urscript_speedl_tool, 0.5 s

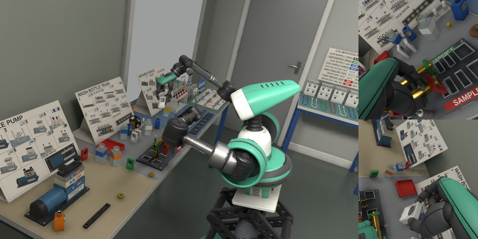R 5 561 1455, 0 100 0, -92 0 -40, 17, tips 15 25 124, 16 68 125, 6 45 63, -10 43 56, -22 41 51. L 94 796 1457, 0 100 0, 92 1 -40, 18, tips 15 -29 124, 23 -63 125, 6 -63 125, -10 -43 56, -22 -42 51. Base. Camera 882, 7 42 91, 99 -17 0

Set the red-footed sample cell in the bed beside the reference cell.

speedl(in_tool([0.000, 0.000, 0.000, 0.00, 0.00, 0.00]), a=5) # right
rq_move(251) # right
set_thumb([0.000, 0.000, 0.000]) # right
set_index([0.000, 0.000, 0.000]) # right
set_middle([0.000, 0.000, 0.000]) # right
set_ring([0.000, 0.000, 0.000]) # right
set_little([0.000, 0.000, 0.000]) # right
speedl(in_tool([0.000, -0.003, 0.019, -0.05, -0.14, 0.00]), a=5) # left
rq_move(245) # left
set_thumb([0.000, 0.000, 0.000]) # left
set_index([0.000, 0.000, 0.000]) # left
set_middle([0.000, 0.000, 0.000]) # left
set_ring([0.000, 0.000, 0.000]) # left
set_little([0.000, 0.000, 0.000]) # left
set_base([0.000, 0.000, 0.000])
